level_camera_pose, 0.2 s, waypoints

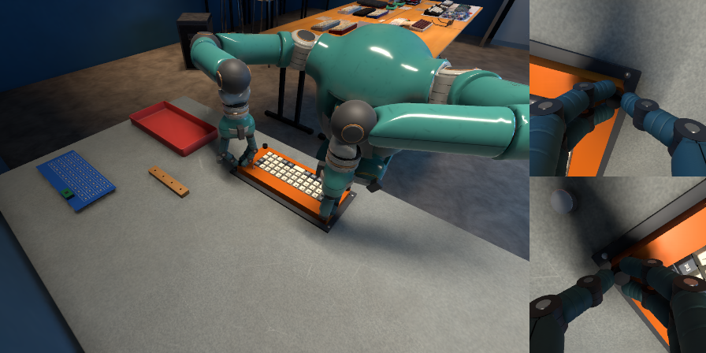R -64 455 536, -1 100 0, 94 0 33, 4, tips 0 -11 145, 12 10 146, -12 11 147. L 149 456 360, 0 100 0, -44 0 -90, 4, tips 0 11 145, 12 -10 147, -12 -10 147. Base. Camera 501, 1 69 72, 100 -1 0
R484614384499600500594500533004t500500500i500500500m500500500 L537614340500600500456500410004t500500500i500500500m500500500 B500500500

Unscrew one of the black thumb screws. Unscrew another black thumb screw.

R484614384499600500568500573000t500511495i500492497m500492497 L538614340500600500504500400000t500490495i500507496m500508497
